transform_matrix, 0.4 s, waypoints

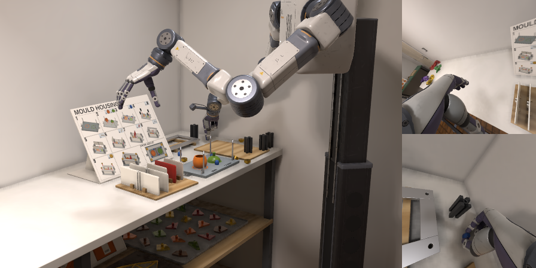R 277 -755 16, 0 0 -100, 3 -100 0, 4, tips 15 32 124, 16 60 125, 6 44 71, -10 40 63, -21 39 57. L 623 37 341, 0 0 -100, -100 0 0, 96, tips 15 12 123, 21 -106 124, 4 -106 125, -13 -107 122, -28 -104 102. Base. Camera 662 1712 666, -14 -96 -25, -99 14 0
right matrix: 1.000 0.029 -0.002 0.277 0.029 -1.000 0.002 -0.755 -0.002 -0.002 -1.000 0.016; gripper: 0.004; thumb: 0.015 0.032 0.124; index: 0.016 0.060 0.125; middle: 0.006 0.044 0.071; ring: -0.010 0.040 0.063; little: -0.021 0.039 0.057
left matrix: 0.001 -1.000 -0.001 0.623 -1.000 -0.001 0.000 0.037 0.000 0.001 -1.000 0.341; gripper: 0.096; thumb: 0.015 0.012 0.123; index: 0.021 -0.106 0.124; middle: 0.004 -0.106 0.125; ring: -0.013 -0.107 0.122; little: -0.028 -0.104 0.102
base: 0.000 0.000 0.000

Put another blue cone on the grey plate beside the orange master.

right matrix: 0.995 0.098 0.000 0.289 0.098 -0.995 0.001 -0.742 0.000 -0.001 -1.000 0.054; gripper: 0.000; thumb: 0.017 0.045 0.120; index: 0.018 0.048 0.121; middle: 0.007 0.044 0.066; ring: -0.009 0.040 0.058; little: -0.021 0.040 0.053
left matrix: 0.000 -1.000 -0.001 0.623 -1.000 0.000 0.000 0.037 0.000 0.001 -1.000 0.341
